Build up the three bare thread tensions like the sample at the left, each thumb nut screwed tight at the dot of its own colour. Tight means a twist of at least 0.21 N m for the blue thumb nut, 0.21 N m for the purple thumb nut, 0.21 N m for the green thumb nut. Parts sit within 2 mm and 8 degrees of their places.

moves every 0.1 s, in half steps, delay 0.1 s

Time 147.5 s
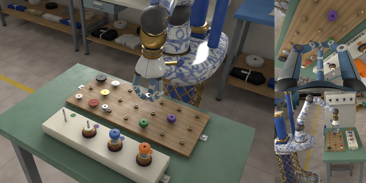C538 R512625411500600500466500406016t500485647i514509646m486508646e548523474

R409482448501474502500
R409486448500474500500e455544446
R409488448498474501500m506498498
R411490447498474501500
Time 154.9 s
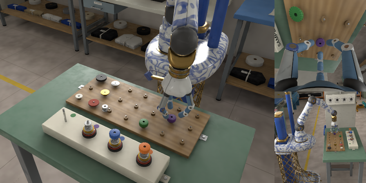C538 R534637405500600500578500562039t500473647i524514646m476514646e540526470

R498524501
R500518500t500501500i499499500m501499500
R501510502t500504499i496498499m504498499
R500506500t500501500i499499500m501499500
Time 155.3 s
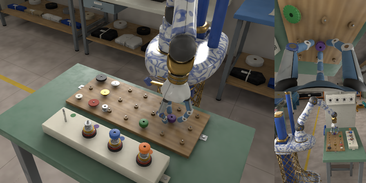C538 R533642406500600500578500562039t500473647i524514646m477514646e540528467

hold
R500500500
Rt500502500i498499500m501499500
Rt500505500i496498500m504498500
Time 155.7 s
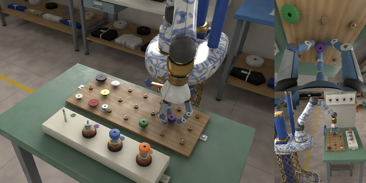C538 R534643406500600500578500562035t500474646i522513646m478513646e540528467

hold
Rt500505500i496498500m504498500
Rt500502500i496498500m504498500
Rt500502499i497498499m503498499
Rt500505498i494496497m506496497
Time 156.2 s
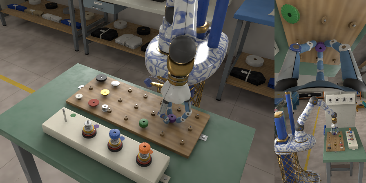C538 R534643406500600500578500562027t500479647i519511647m481511647e540528467

hold
Ri495497497m505497497
hold
hold
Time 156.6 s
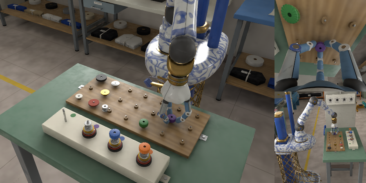C538 R534643406500600500578500562026t500479647i518510646m482510646e540528467

R500486500
R497468499
R483448497
R465434492
